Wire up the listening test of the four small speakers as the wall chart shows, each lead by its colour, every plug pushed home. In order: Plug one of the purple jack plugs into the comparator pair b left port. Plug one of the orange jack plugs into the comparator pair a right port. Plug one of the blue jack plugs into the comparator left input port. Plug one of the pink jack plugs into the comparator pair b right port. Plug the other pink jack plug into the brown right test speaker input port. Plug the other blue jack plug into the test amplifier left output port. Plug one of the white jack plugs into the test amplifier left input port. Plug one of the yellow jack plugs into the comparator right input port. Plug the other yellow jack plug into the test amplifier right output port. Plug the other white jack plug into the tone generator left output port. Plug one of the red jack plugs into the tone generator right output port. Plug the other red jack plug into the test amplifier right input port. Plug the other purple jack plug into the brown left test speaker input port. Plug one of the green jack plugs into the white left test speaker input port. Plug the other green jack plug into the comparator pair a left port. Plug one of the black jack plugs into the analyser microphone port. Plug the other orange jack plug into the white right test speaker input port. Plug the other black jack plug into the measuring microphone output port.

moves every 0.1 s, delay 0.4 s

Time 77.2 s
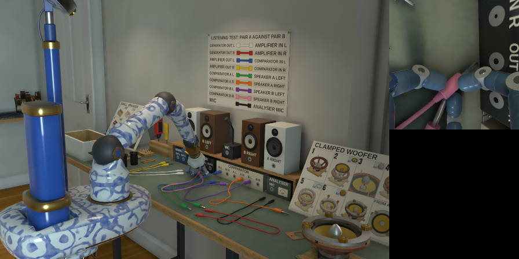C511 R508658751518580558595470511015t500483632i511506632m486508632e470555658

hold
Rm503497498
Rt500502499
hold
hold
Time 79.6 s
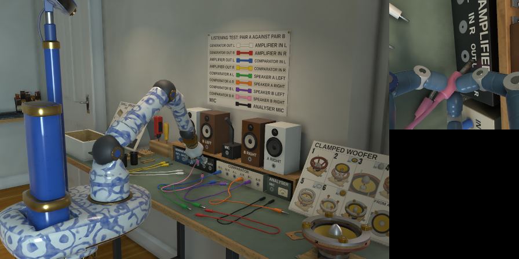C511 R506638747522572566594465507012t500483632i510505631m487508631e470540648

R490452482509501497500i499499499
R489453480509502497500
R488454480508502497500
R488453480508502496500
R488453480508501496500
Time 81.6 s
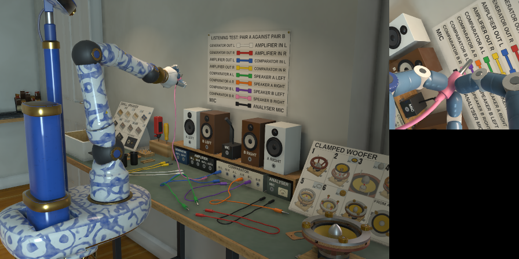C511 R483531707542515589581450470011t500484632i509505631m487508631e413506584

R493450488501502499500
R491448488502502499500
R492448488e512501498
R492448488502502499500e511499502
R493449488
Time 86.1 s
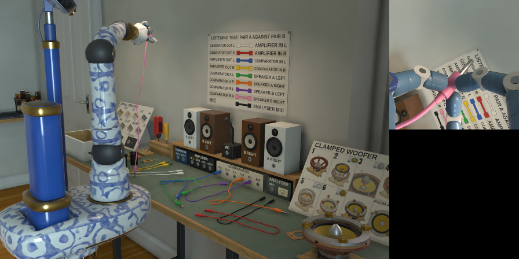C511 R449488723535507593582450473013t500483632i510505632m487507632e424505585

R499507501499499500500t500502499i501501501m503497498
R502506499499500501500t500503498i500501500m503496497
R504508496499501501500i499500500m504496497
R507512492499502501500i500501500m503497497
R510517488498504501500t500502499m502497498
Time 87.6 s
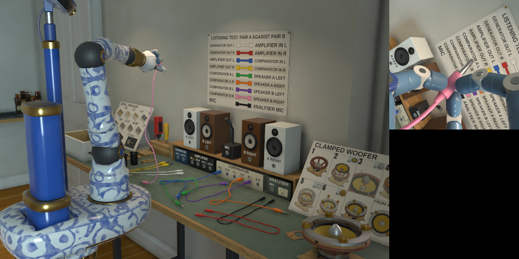C511 R462520709545519587582452468012t500483632i508505630m487507632e418507574

R526541477494508503500e497500503
R526541480494507504500
R527541484494506504500i500499500m506494495
R528540487495505504500e519495512
R525534491496503504500e537496504
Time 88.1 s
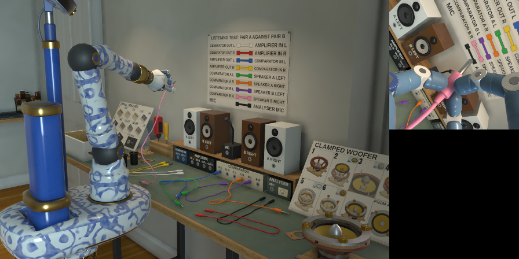C511 R476543695556530577579453461011t500483632i508504630m487507632e414508571

R521527495497502503500i501501501m505495495e545499499
R519525496497501502500t500504497i502501502m504495496e545502499
R521527497496501503500t500505497i501501502m505494496e546504500
R525531497496502504500i500500501m506494495e549507503
R528535497496502504500e550510506
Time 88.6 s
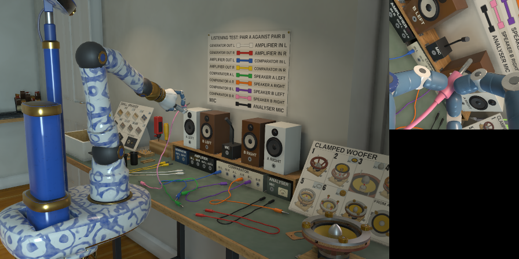C511 R490564686560541568578455457011t500483632i508504630m487507632e422507574

R530539497496501504500e549513507
R532541496495501505500i499500499e554520505
R533542496495501505500e560530499
R534542496495502505500e562539495
R533542496495502505500e558546493
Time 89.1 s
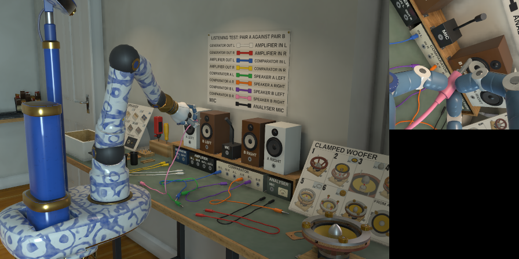C511 R503580684560548564580457458012t500484632i509505632m487508632e448510575

R533542497495501505500e551548494
R534542496495501505500
R534542496495502505500
R533541496496502505500
R534540496496502505500t500506496i500500501m505493494e519525509
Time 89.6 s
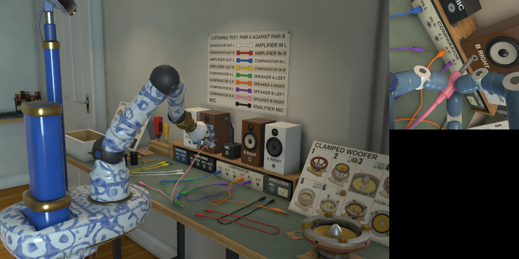C511 R521603682557558558582460460012t500484632i509505631m487508632e480528575

R535540496496502504500e516523512
R534539497496501504500e515523514
R533537498496501504500e514522515
R532533499497502504500e512519516
R529528501497502503500
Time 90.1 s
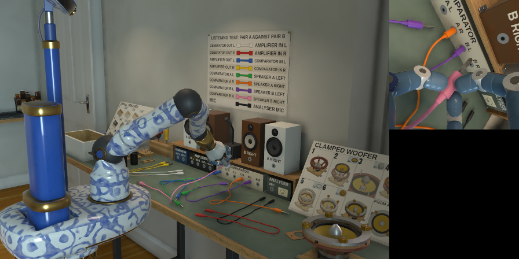C511 R539627681552568551585464462012t500484632i509505631m487508632e496545578

R525521503498501502500
R520514504499501502500
R515510504
R510505504
R506501503t500503498i501501501m503495497
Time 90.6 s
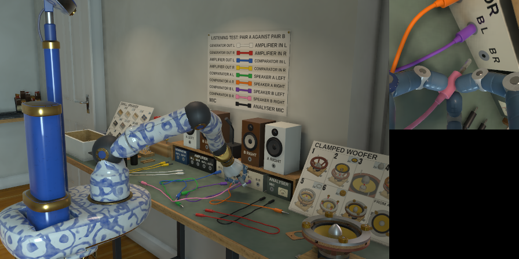C511 R556647680548576544587467463012t500484632i509505632m487508631e503557587

hold
R501499501
hold
Rt500502499m502497499
Ri501500500
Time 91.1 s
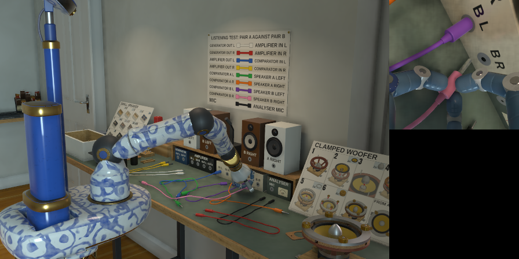C511 R564652682547577543587468462012t500484632i509505632m487508631e505562592

R500500499
R501499499502502497500i499499498m502498498
R502498500504504495500e501505494
R503498500505504494500
R503498500505504495500
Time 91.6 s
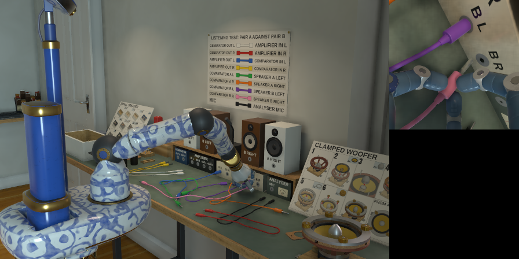C511 R564652682547577543587468462013t500483632i510506632m487507632e505562592

R502498500503503497500
R500499500
R500499500500500499500
hold
hold
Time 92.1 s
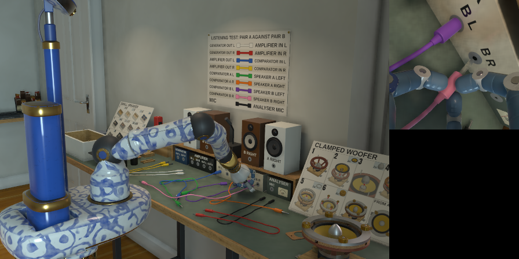C511 R565651682555570545582465455012t500484632i509505631m487508632e506566588

hold
R500501501499499502500
R501501502498499503500
R502500503498500502500e498490511
R503499503499500501500
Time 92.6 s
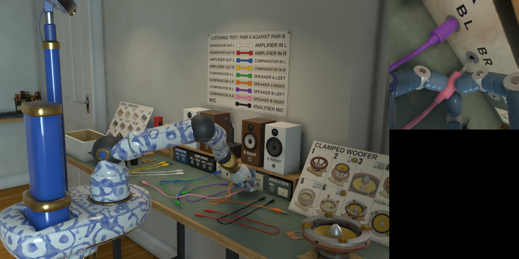C511 R565651682557569545581464454012t500484632i509505631m487508632e507567587

R504499503
R504500503
R503500503
hold
R501500500
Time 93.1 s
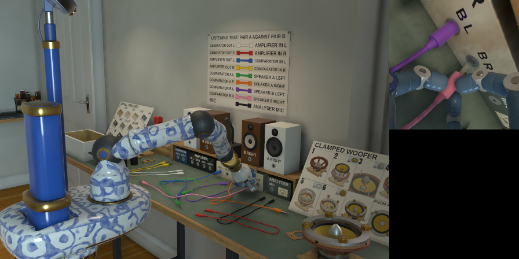C511 R566651683554572544582465455012t500484632i509505631m487508632e506564591

hold
hold
R500500500501500499500m503497498
R500500500502500497500t500503498i498499499m504496497
R501500501503499496500t500504498i497498498m505496497
R502499502503499497500i497499499
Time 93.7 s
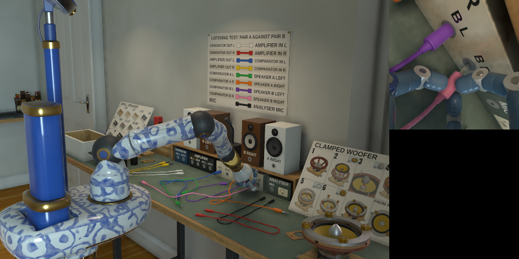C511 R568652684554572544583465456012t500484632i509505631m487508632e506565593

R504499503t500505498i497498499m506495496
R505500504t500506497i497498499m507494495
R505500504t500507496i497498498m509493493
R505500503t500508495i497499499m510493493
R504500503t500509494i497499499m511493491
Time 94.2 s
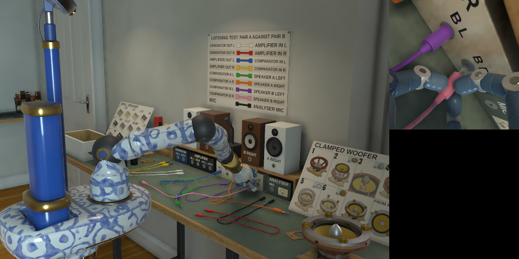C511 R568651685557568547581463455011t500484632i508504630m487508632e507568590

Ri498499501m512492491
Ri499500502
Rt500510494
R500500500
R499500499t500507495i500500502m509493493
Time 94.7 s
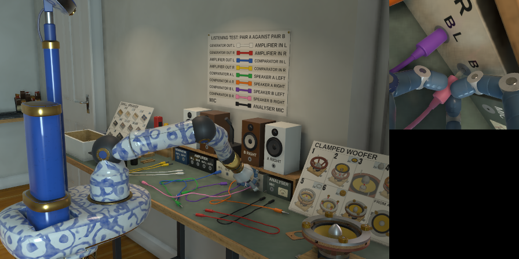C511 R570651686557568547581463455008t500483632i504502627m486507632e507569591

Rt500502498i500499500m503497497
Rt500499500i500500499m499500500
Rt500498500i501500500
Rt500497500i502501500m497501500
R500500500t500496500i503501500m497501500
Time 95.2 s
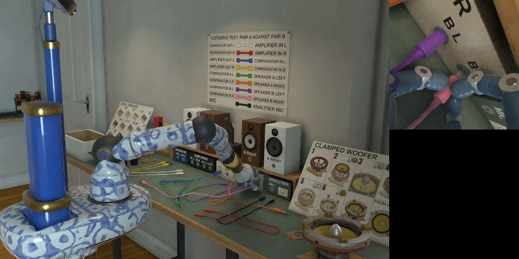C511 R570651686557567547581463455008t500484633i504503628m486508633e507569591

Rt500496500i503502500m496501500
Rt500499500i507504502m498501500
Ri508505504m500501500
R500500500t500501500i508505504
R500500500500500499500i505503503
R498500498502500498500i503502502
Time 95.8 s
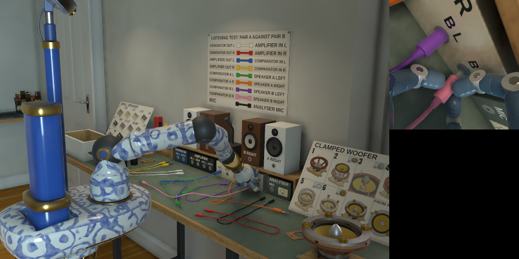C511 R570651686557568547581463455015t500480633i507503627m483509632e507569591

R496501497503500497500i503502502e501509488
R493501496505500494500e502517484
R492501495506500493500e502525478
R493500496506500494500e501524480
R495500497504500495500
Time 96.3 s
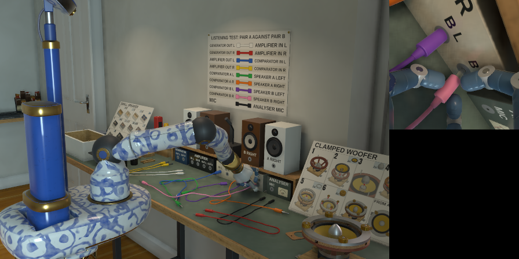C511 R569651686558566548581463454021t500480632i515509631m483510632e508570589

R497500499502500497500
hold
hold
R500500499t500501500
R499501498t500503499i497498498m503498498
